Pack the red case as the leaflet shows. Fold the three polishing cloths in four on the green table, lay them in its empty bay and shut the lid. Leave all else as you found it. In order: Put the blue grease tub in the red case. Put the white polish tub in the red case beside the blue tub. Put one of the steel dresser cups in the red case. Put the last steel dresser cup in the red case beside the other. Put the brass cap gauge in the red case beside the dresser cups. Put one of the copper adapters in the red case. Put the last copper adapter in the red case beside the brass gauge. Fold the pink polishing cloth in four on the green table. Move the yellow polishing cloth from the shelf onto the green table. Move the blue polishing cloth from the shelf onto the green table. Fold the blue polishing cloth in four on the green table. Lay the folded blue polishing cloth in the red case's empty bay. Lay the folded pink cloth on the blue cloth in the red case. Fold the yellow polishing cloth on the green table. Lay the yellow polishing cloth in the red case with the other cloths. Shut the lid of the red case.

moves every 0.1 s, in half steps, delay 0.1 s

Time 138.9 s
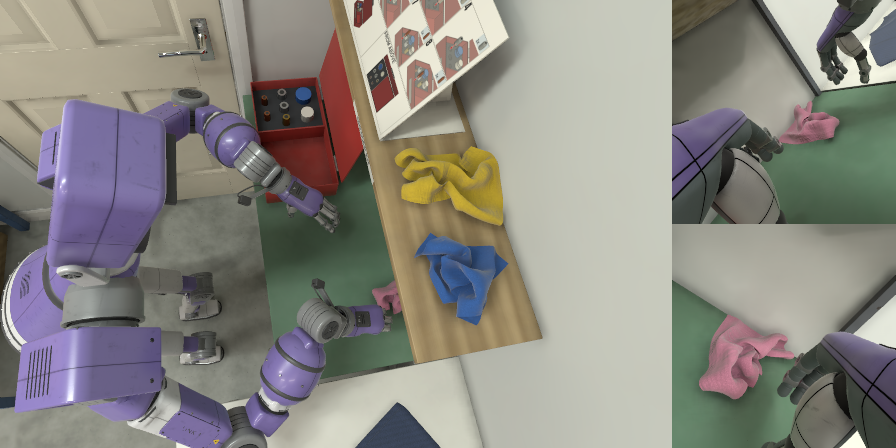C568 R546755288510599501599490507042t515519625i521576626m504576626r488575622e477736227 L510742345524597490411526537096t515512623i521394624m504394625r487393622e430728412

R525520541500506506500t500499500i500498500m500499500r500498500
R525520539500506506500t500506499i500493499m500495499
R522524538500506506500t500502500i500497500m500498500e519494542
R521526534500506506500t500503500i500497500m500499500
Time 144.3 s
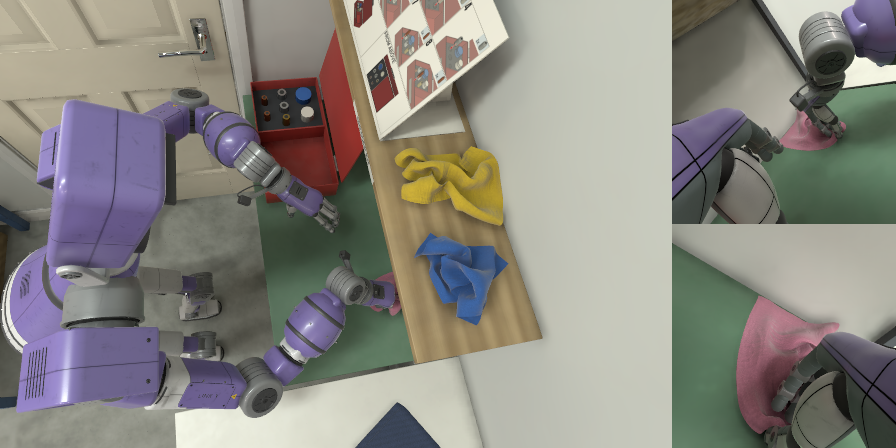C568 R555777305500600501600500499010t515532625i521559625m504556625r488554622e481738247 L509742345524597490411526537096t515512623i521394624m504394625r487393622e430728412

Rt500505500i500496500m500495500r500495500
Rt500506500i500495500m500495500r500495500
Rt500507500i500495500m500495500r500495500
Rt500508500i500494500m500494500
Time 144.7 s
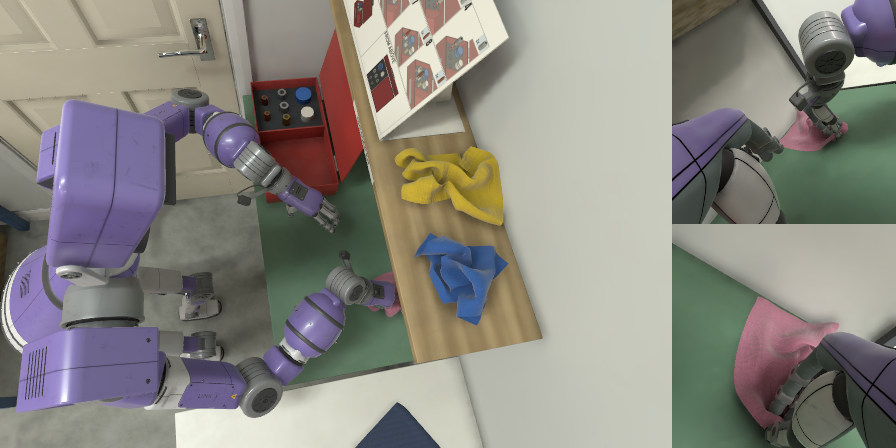C568 R555776305500600501600500499003t515535625i521554626m504552626r488549622e482738247 L509742345524597490411526537096t515512623i521394624m504394625r487393622e430728412

R500506500t500509499i500494499
R500506500t500505499i500493499m501498499
R499506498t501518494i499492497m501494497
Rt503533486i497484493m501490494
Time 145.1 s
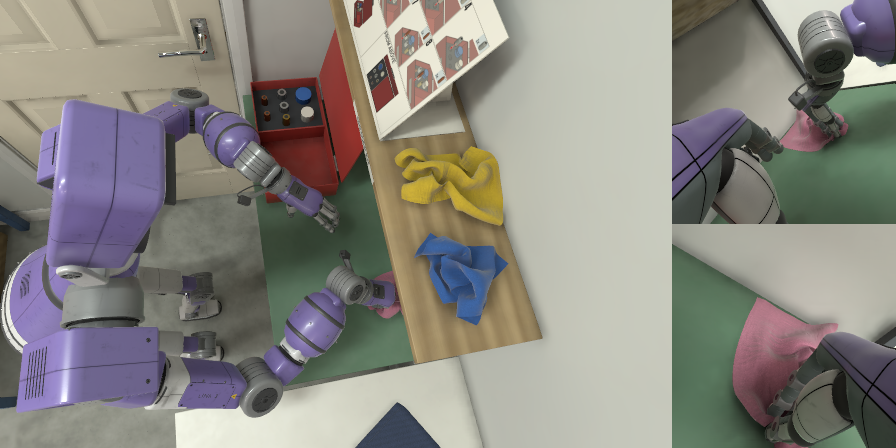C568 R555776305500600501600500499000t515536626i522550625m504549626r488547622e482738247 L509742345524597490411526537096t515512623i521394624m504394625r487393622e430728412

Rt505546476i496477488m501485492
Rt506546475i498477488
Ri499476487m502486492
Rt506545475
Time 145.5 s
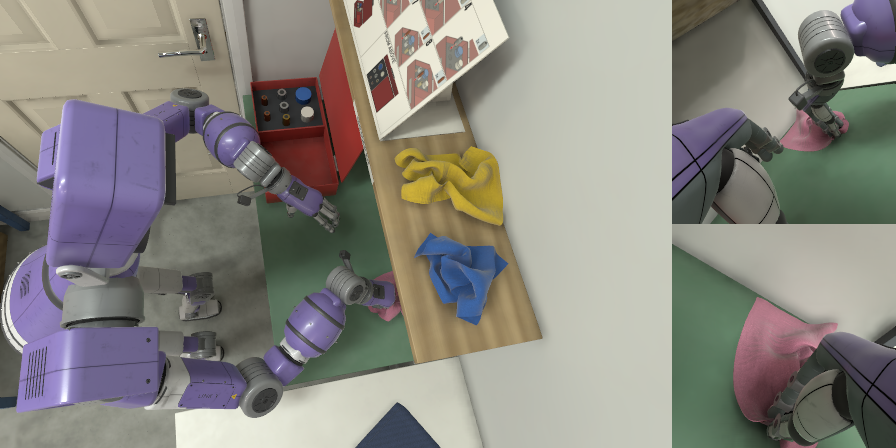C568 R555776305500600500600500499000t515538626i522551626m505549626r488547622e482738247 L509742345524597490411526537096t515512623i521394624m504394625r487393622e430728412

R500504500i497476487
hold
R500506500
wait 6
R500504500
hold
R500506500
hold
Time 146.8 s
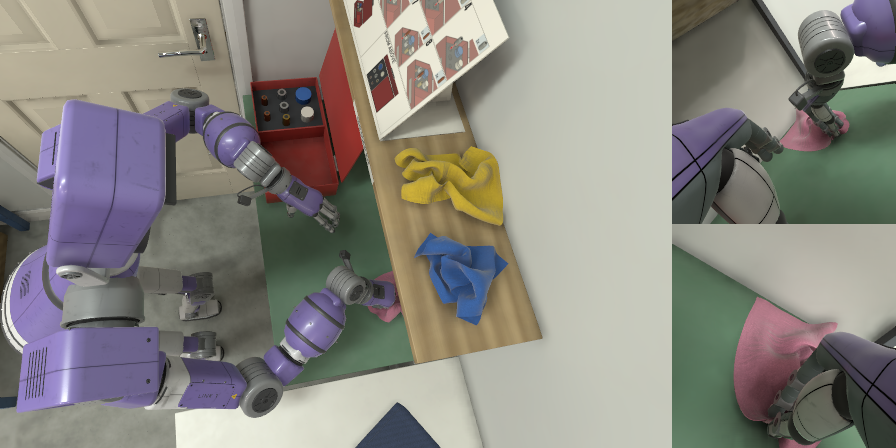C568 R555776305500600500600500499000t515539625i521552626m504549626r488547622e482738247 L509742345524597490411526537096t515512623i521394624m504394625r487393622e430728412

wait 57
R498500499
R495492495
R492480494
R487470491
R480468487500496500500
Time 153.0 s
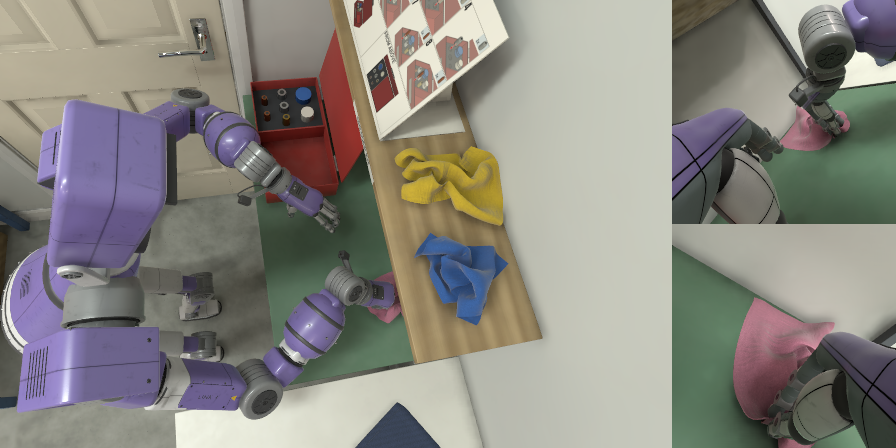C568 R554773304500600500600500499000t515539625i521552626m504549626r488547622e481738245 L510742345524597490411526537096t515512623i521394624m504394625r487393622e430728412

R472474480498494501500
R466480474498490501500
R461486471501488502500
R458488467501486502500
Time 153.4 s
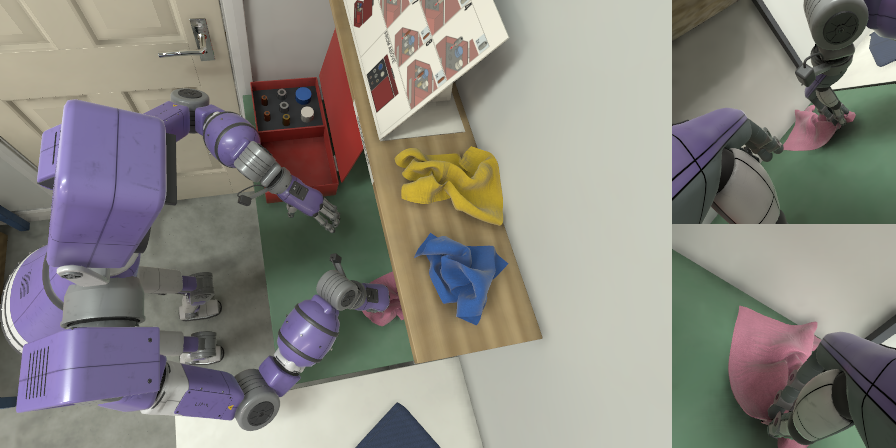C568 R546768298500600500600500506000t515539625i521552626m504549626r488547622e479739237 L510742345524597490411526537096t515512623i521394624m504394625r487393622e430728412

R457490468500486500500
R458490465500486500500
R463492462499484502500
R469496459499482502500e480486439
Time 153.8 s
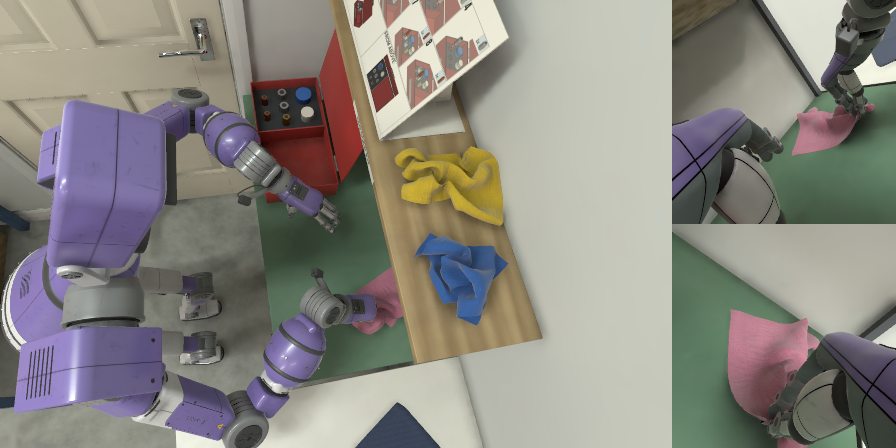C568 R537766291500600500599500517000t515540625i521552626m504549626r488547622e473740226 L510742345524597490411526537096t515512623i521394624m504394625r487393622e430728412

R473498453501482502500i497474487
R476500448501482502500
R480500447500482500500
R480500447500482500500
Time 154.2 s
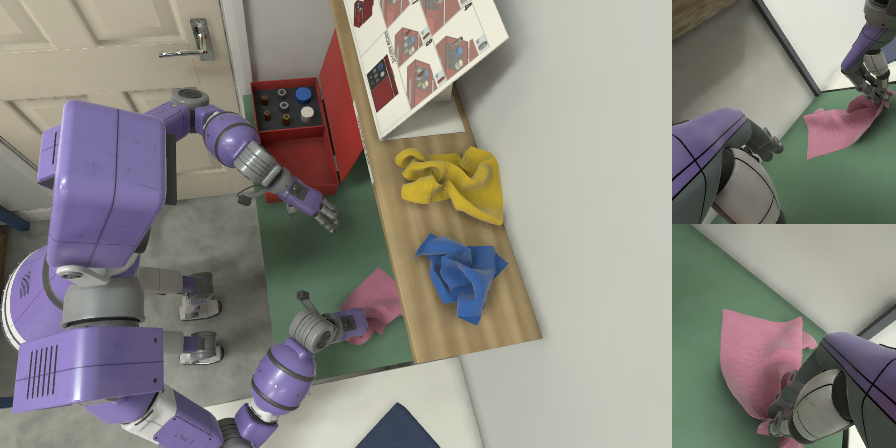C568 R532765282500600500596500529000t515540625i522552626m504549626r488547622e467736213 L510742345524597490411526537096t515512623i521394624m504394625r487393622e430728412

R480500447501480502500
R480500447501480502500
R479500450500482500500
R479500452500482500500
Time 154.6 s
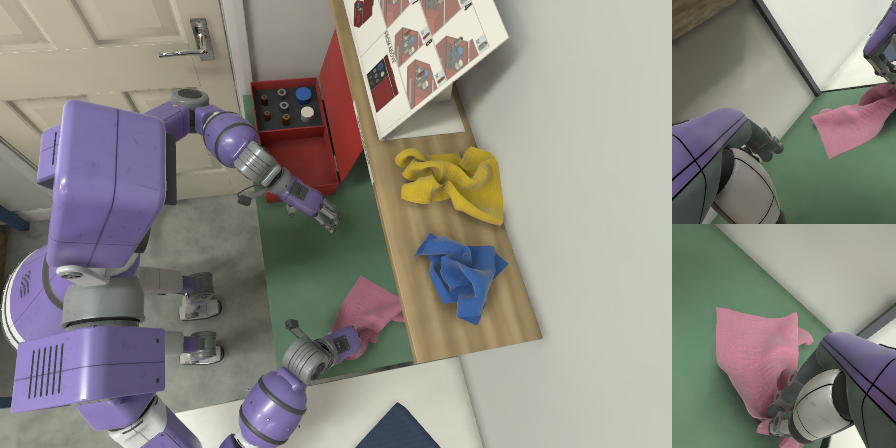C568 R528765270500600500591501542000t515541625i522553626m504549626r488547622e460729200 L510742345524597490411526537096t515512623i521394624m504394625r487393622e430728412

R482500453500484500500
R487500464500488500500
R492500477501492502500
R496500491501496502500
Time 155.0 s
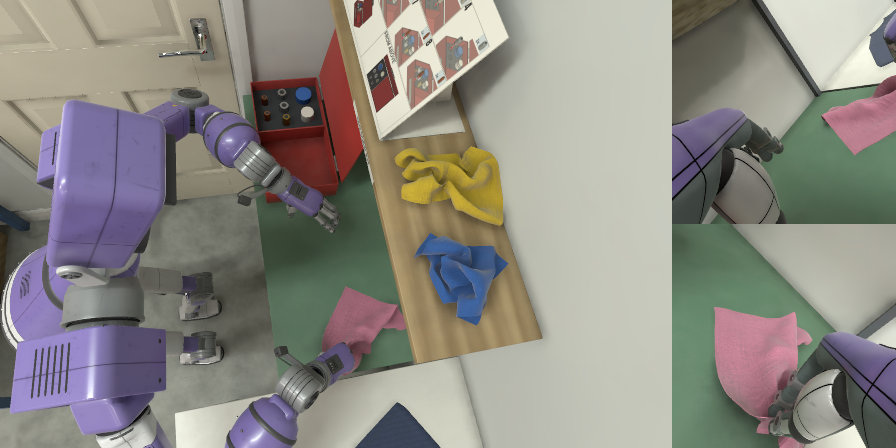C568 R524765261500600499585501552000t515541625i522553626m504549626r488547622e455723192 L510742345524597490411526537096t515512623i521394624m504394625r487393622e430728412

hold
hold
hold
hold
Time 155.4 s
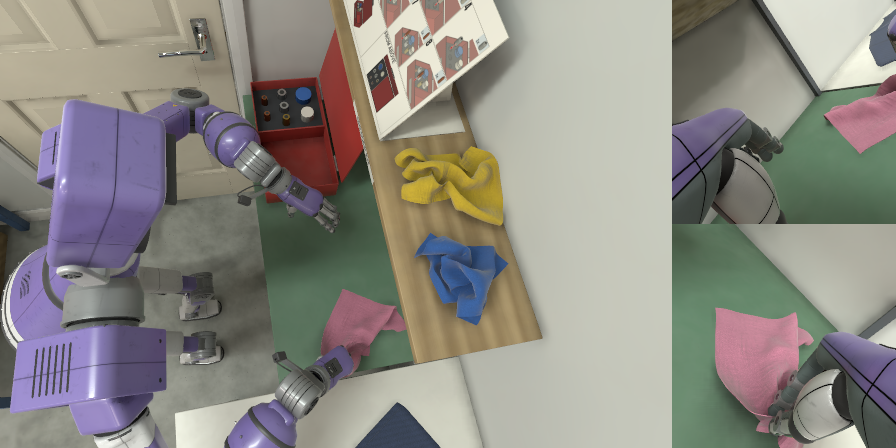C568 R524765261499600500585501552000t515541625i522553626m504549626r488547622e454722192 L510742345524597490411526537096t515512623i521394624m504394625r487393622e430728412

hold
hold
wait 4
Rt506541476
hold
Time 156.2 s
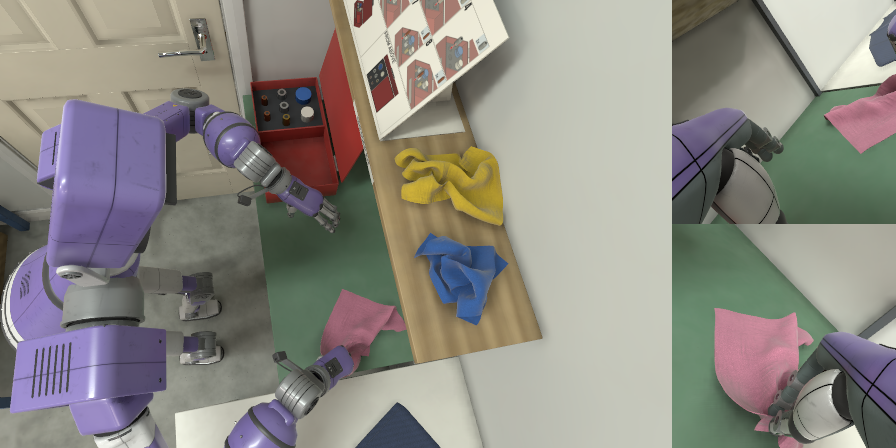C568 R524765261499600500585501552000t515541625i522553626m504549626r488547622e454722192 L510742345524597490411526537096t515512623i521394624m504394625r487393622e430728412

hold
hold
hold
hold
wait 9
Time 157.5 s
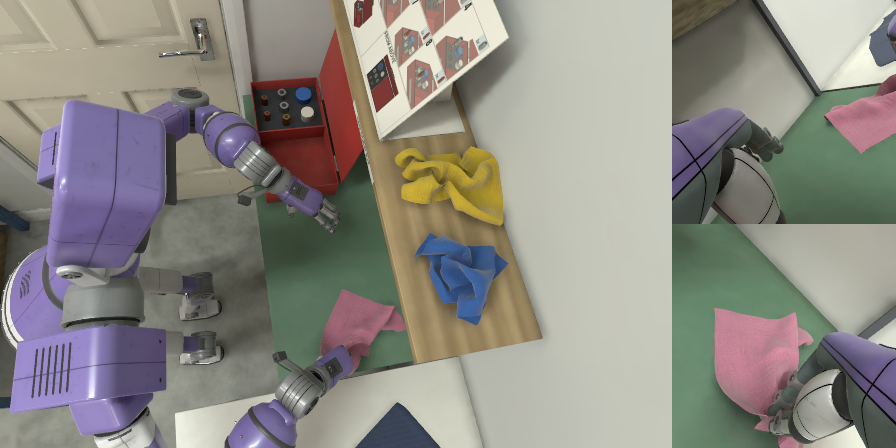C568 R524765261499600500585501552000t515542625i522553627m504549626r488547622e454722192 L510742345524597490411526537096t515512623i521394624m504394625r487393622e430728412

hold
hold
hold
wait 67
L505502495500502500500t500495501i500505501m500505500r500505500
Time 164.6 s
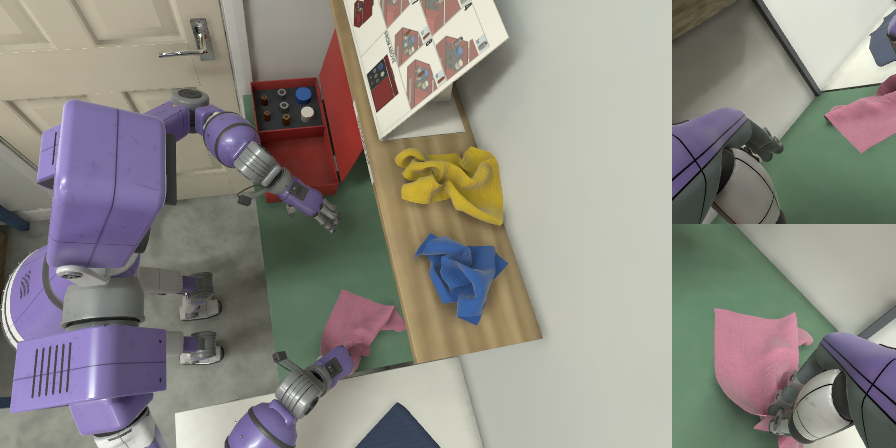C568 R524765261499600500585501552000t515542625i522553627m504549626r488547622e454722192 L510742345524597490411526537096t515512623i521394624m504394625r487393622e430728412

L509506487502506501500t500490501i500510501m500511500r500511500
L515512478503510503500t500489501i500512501m500512500r500512500
L521518468503514505500t500487500i500512500m500512500r500512500
L525520462503518505500t500488500i500511500m500512500r500512500
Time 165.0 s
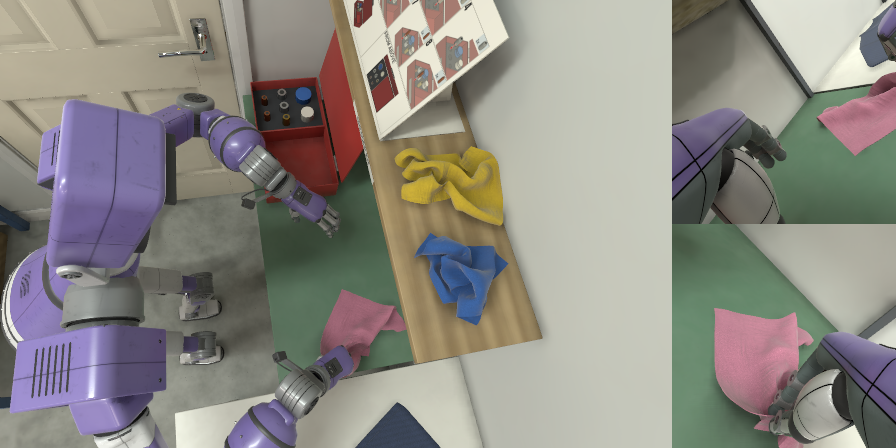C568 R524765261499600499585501552000t515542625i522553627m504549626r488547622e454722192 L512745340521597491413523543076t515499624i521408626m504407625r488407622e435730408

L527520460503518505500t500488500i500511500m500512500r500512500
L527520462503518505500t500488500i500511500m500512500r500512500
L527520462503518505500t500489500i500511500m500512500r500512500
L527520460505518505500t500490500i500505500m500505500r500505500
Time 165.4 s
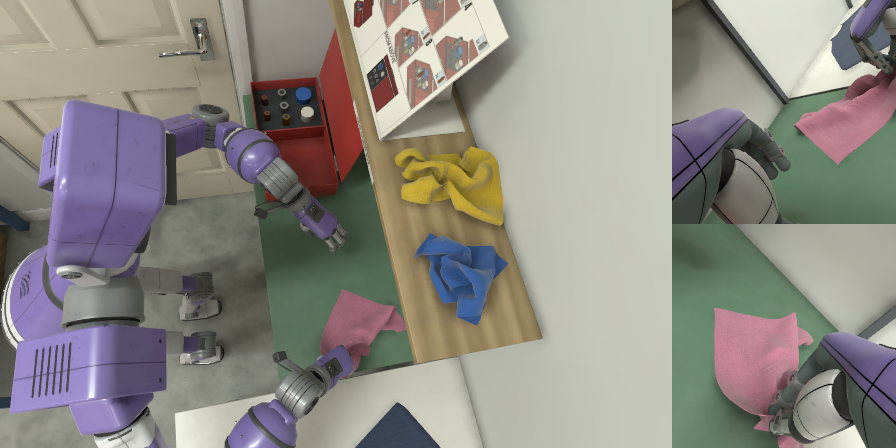C568 R524765261499600499585501552000t515542625i522553627m504549626r488547622e454722192 L518750332515598491419518556046t515484624i521423626m504423625r488423622e444732402

L527522460505518505500t500498500i500506500m500505500r500505500
L527522460503518505500t500498500m500503500
L527520462503518505500t500497499i500503499m500502499
L525520462503516505500t501486497i500508498m500504499
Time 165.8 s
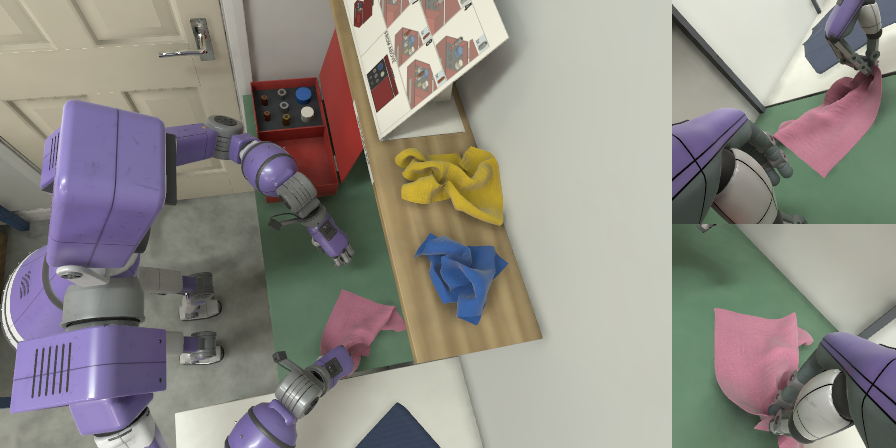C568 R524765261499600499585501552000t515542625i522553627m504549626r488547622e454722192 L524754323510599493427512567036t515479624i521429625m504428625r488428622e453733395

L527522460503516505500t500498500i500501500m500501500
L527522460503518505500t500494499i500504500m500503500
L525520460505518505500t499506502i500496501m500499501
L525520462505518505500
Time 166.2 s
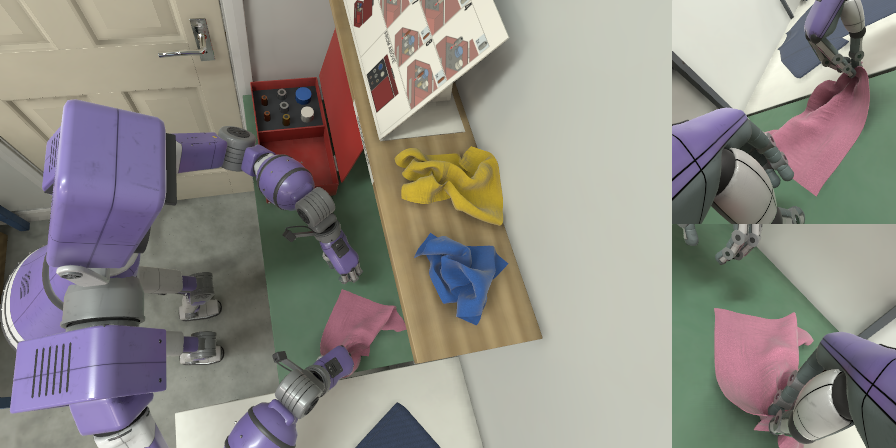C568 R524765261499600499585501552000t515542625i522553627m504549626r488547622e454722192 L530760313504600496437506577029t515474624i521431625m504430625r488428622e461732386

L526522464503516503500t500505501
L522530467503514503500t500502500m500499500
L520534472503512503500
L514538476505510503500
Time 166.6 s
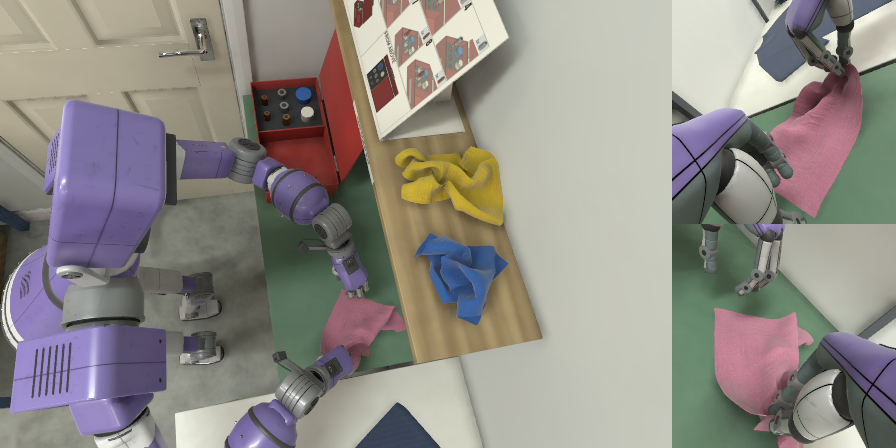C568 R524765261499600499585501552000t515542625i522553627m504549626r488547622e454722192 L534765307501600498445503583034t515478625i521429625m504429625r488428622e467731377

L511538480504508501500
L509532485502506501500
L504522493500504500500
L501508498500502500500
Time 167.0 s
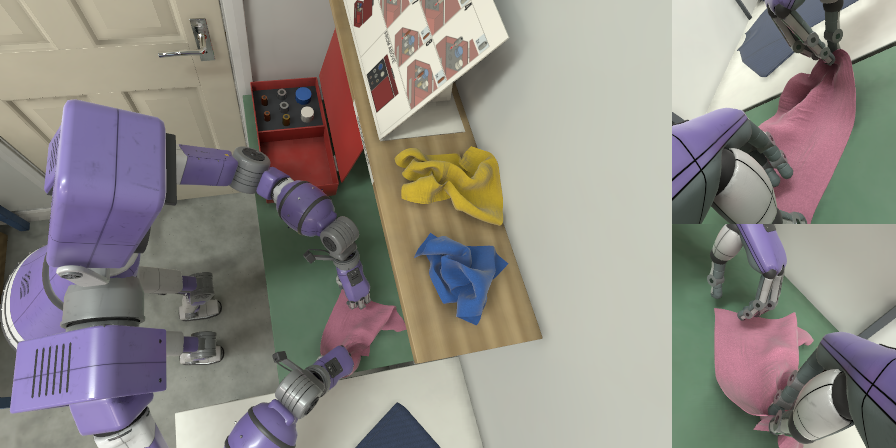C568 R524765261499600500585501552000t515542625i522553627m504549626r488547622e454722192 L536772304500600500449500586034t515478625i521429625m504428625r488428622e469732373

hold
hold
L500500500
hold
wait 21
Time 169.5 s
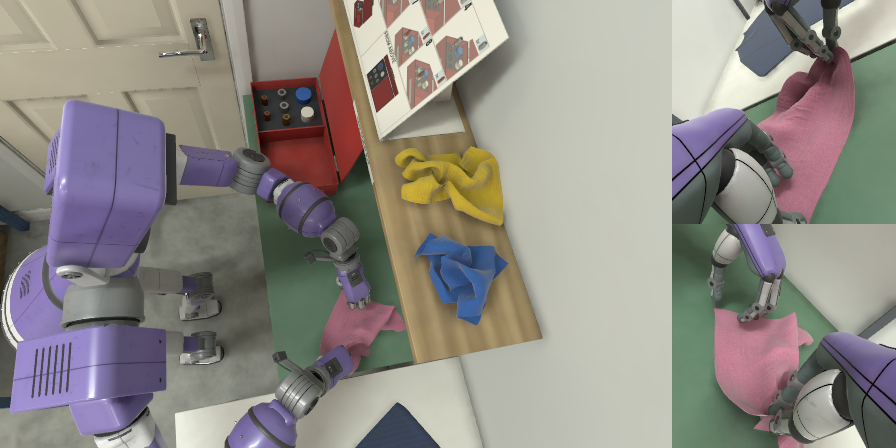C568 R524765261499600500585501552000t515542625i522553627m504549626r488547622e454722192 L536772304500600500449500586034t515478625i521429625m504428625r488428622e469732372

hold
hold
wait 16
L501504502
L501506502
